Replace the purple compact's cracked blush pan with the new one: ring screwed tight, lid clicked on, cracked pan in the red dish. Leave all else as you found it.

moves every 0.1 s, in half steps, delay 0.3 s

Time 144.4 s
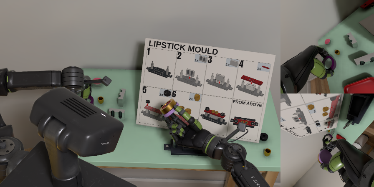C545 R527740471430443542465580549050t515514624i524579625m506579625r490543556l478542551e591747365 L456782521501600499501499400051t516487624i523421625m506421625r490457556l478458551e379738490

Lt500493500i500503500m500503500
Lt500501500i500499500m500499500
Lt500503500i500497500m500497500
Lt500504500i500495500m500495500
Lt500508500i500491500m500491500r500500503l500502504
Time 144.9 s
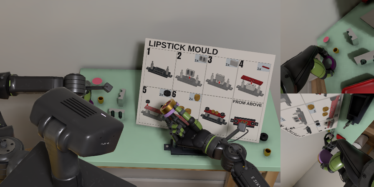C545 R527740471430443542465580549050t515514624i524579625m506579625r490543556l478542551e591747365 L456786521500600501502501400052t516487624i524421625m506420626r490457556l478458551e379740490

Lt500505500i500494500m500495500r500501504l500501503
Lt500502500r500502507l501502505
Lt500499500l501500503
Li500501500r500499503l500500503
Lr500500502l500500502
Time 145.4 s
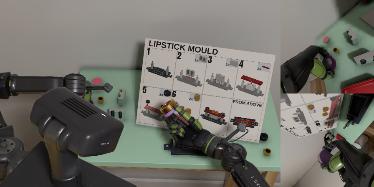C545 R527740471430443542465580549050t515514624i524579625m506579625r490543556l478542551e591747365 L456786521500600500502500400068t515495625i524412625m506412626r490458559l478460554e379740490

L499494497r500500502
L499490497l501500501
Ll501500501
Lr500501501
hold
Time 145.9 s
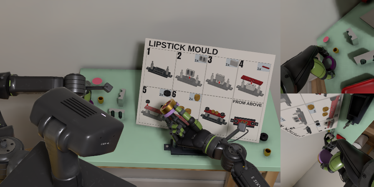C545 R527740471430443542465580549050t515514624i524579625m506579625r490543556l478542551e591747365 L456786521500600500502500400067t515494625i524413625m506412626r490459565l478460558e379740490

hold
L501472498497504496500l500500501
L504446496496510494500
L521424484492520485500
L540414469490532475500
L552410459488538470500t500494500i500503500m500503499r500500499l500500499
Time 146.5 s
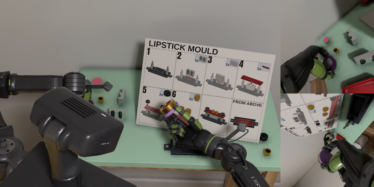C545 R527740471430443542465580549050t515514624i524579625m506579625r490543556l478542551e591747365 L456783520501600499501499400067t515494625i524413625m506412626r490460566l479461559e379739490

L560414452489540468500t500498500i500501500m500502500r500499500l500501500
L566418448493540465500t500492500i500504500m500504500r500500499l501500499
L571422448496538464500t500501500i500499500m501500500r500500501l501500500
L572426445496536462500i500499500m500499500e514494507
L575430444497536461500e518496509
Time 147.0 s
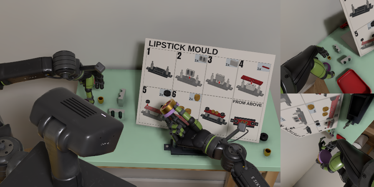C545 R527740471430443542465580549050t515514624i524579625m506579625r490543556l478542551e591747365 L468761512521597488471494404062t515491625i524415625m506414625r490460566l478461559e376734489

L576434442500536460500e523502512
L577440440503536459500
L580446439504534457500
L582452438506532456500
L581464440508528457500
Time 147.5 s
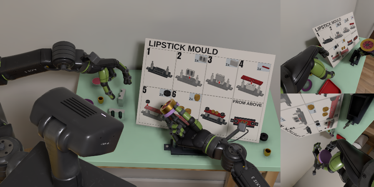C545 R527740471430443542465580549050t515514624i524579625m506579625r490543556l478542551e591747365 L489741496546585474440509420063t515492625i524414625m506414625r490460566l479461559e380732491

L576480446509524460500
L561500459506518470500
L542514470503510481500
L521512484
hold
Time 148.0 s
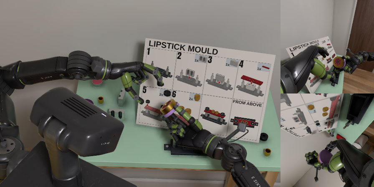C545 R527740471430443542465580549050t515514624i524579625m506579625r490543556l478542551e591746365 L512730480566565463429539442063t515492625i524414625m506414625r490460567l479461559e393740496

hold
L496500500
Rt504545485m499475491 L498500499
L506506492501502498500
L514514485
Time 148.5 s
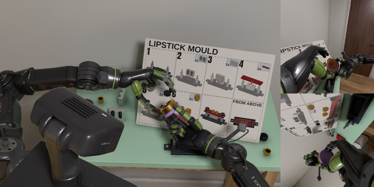C545 R527740471430443542465580549050t515514624i524579625m506579625r490543556l478542551e591746365 L518732476570560461430546445063t515492625i524414625m506414625r490460567l479461559e398745497

L516514486
L512510490
L505504494
L502502496t500495500i500506500m500506500
Lt500489500i500512500m500512500
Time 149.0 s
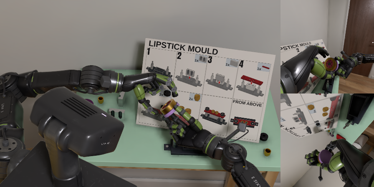C545 R527740471430443542465580549049t515514624i524579625m505579625r490543556l478542551e591746365 L521735474570560460430546446063t515492625i524414625m506414625r490460567l479461559e401747497

Lt500489500i500512500m500512500
Lt500489500i500511500m500512500
Lt500493499i500502499m500503499r500500499
Lt501476495i499509498m500509497r500500497l500500498
Lt503461487i498517495m500516493
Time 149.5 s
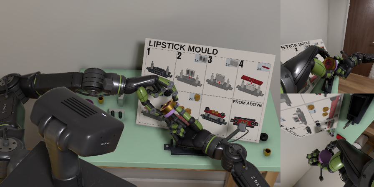C545 R527740471430443542465580549049t515514624i524579625m505579625r490543556l478542551e591746365 L522736474570560460430546446047t515485625i524423626m506423626r490460567l479461559e402748498

Lt504459486i498520495m500519493r500500497l501500497
L498498499497498501500t504457485i497523494m499523492r500500497
L498498499486488506500t504458485r500500497l501499498e508492502
L498498499472478515500i497523494r500500497l500500498
L498498499459466524500r500500497l500500498
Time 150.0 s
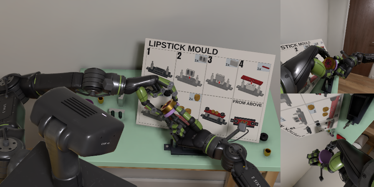C545 R527740471430443542465580549049t515514624i524579625m505578625r490543556l478542551e591746365 L522736474570560460430546446044t516483624i524424625m506424625r490460563l479461557e402748498

Rt499545484 L499500502449456530500
L499502502438446538500t510458485r500499497l500499498
Rt495545484i499474494 L499502502429438543500
L497500501423432546500
L497500501419430549500t506457484r500499499l500499499
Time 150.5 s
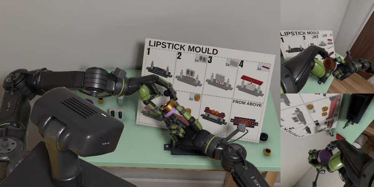C545 R527741471430443542464580548049t521514624i523579625m505577625r490543556l478542551e591747365 L522736474570559459444509418043t510483624i524426625m506423625r490460559l479460554e409744499

L497500501417428550500
L497502501417428550500e561444486
L496502500417428550500t503456484m501520493r499499499e541438485
L495500502418428548500e528442485
L495500502418428548500e525458486
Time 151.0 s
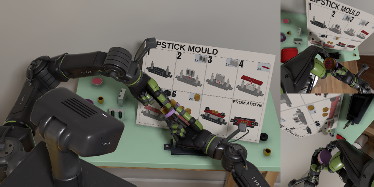C545 R528740471430443542464580549049t514514624i525578625m505578625r490543556l478542551e591747365 L522736474570559460513434426044t517484625i524425625m505425625r490459557l478459552e429730499

L496500500416428547500
Rt504545485i496475495 L497500501416428547500
L497500501419430546500
L497500501422434544500
L497500501429440538500
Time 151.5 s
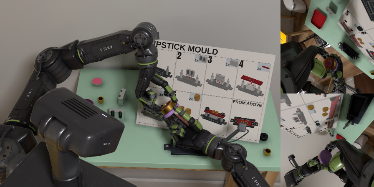C545 R527740471430443542465580549049t513514624i525578625m506579625r490543556l478542551e591747365 L522736474570560460569429515044t515484625i524426625m507425625r490458556l478458551e438719495

L497500501457462523500
L497500501483486507500
Rt505545485i498475494m501475491
hold
Lt505466491i498516497m499516495r500499500
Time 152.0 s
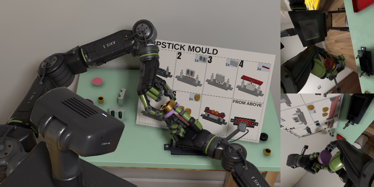C545 R527740471430443542465580549049t513514624i523579626m505579625r490543556l478542551e591747365 L521736474569560460562479575044t514484625i524426625m507425625r490458556l478458551e439727496

Lt502488498i499506499m500506498
Lt500501500i500499500m500499500r500501500
Lt500503500i500497500m501497500r500501500
Rt506546484 Lt500504500i500495500m500496500
Lt501509500i500490500m500491500r500501504l500501501
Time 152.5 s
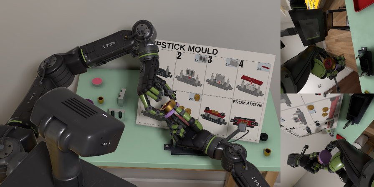C545 R527740471430443542465580549049t513514624i524579626m507579625r490543556l478542551e591747365 L522736474570559460562479576046t514485624i524425625m506424625r490458556l478458551e439727496

Lt501505500i500494500l501502505
Lt501501500i500498500m500498500r500501507
L496496498506504496500l500501503
L496496498531526482500t500498500r500500504l500500502
L496496500562550466500l500500502
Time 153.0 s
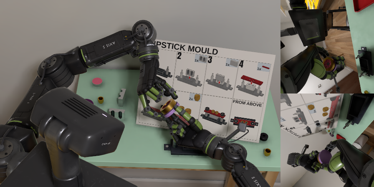C545 R527740471430443542464580549049t514514624i524578625m507578625r490543556l478542551e591747365 L522737474570559460562479576062t514492625i524416625m506415626r490460559l478460553e439728496

L496496500578564456500t500499500r500500502
L496496500581570454500l500500502e486462497
L497496501581570454500
L497496501581570454500l501500501
L497496501581570454500
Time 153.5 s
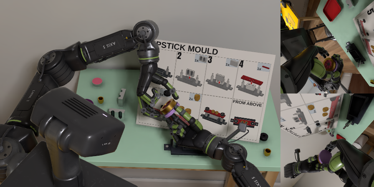C545 R527740471430443542464580549049t514514624i524578625m507578625r490543556l478542551e591747365 L521736474570559461571435529059t515490625i524416625m506416626r490460566l478461558e439722495

Rt506546484m499476491 L498496499584572453500
L498496499584572453500
L498496499581570454500
L499496497581570454500
L497498496582570452500
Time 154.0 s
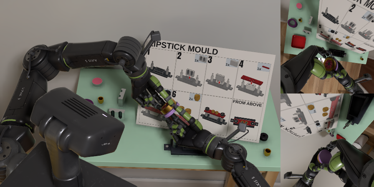C545 R527740471430443542465580549049t515514624i524578625m507578625r490543556l478542551e591747365 L522736475570560460523429434059t515490625i524416625m506416626r490460566l479461559e429718497

L497498496582572452500
L497498496581570454500t500494500i500505500m500505500e425560498
L497498496577566454500t500490500
L497500496568560458500t500496500i500505500m500505500
L498500499542536474500t500496500i500505500m500501500
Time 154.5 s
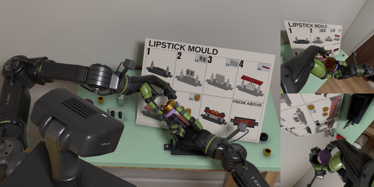C545 R527740471430443542465580549049t516514624i524578625m507578625r490543556l478542551e591747365 L522736474569560460449502414059t515490625i524417625m506416626r490460566l479461559e411731499

L498498499510508494500t500496499i500503500m500503499
L500498500470474516500t501485497i499507499m500507498r500500497l500500498e521492504
L502498501438448534500t501477495i499511498m500512497
L501498503422434544500t502476495i498513498m500513497r500500497l501500497
L499500502419428546500t502475494i498514498m499514497r500500497
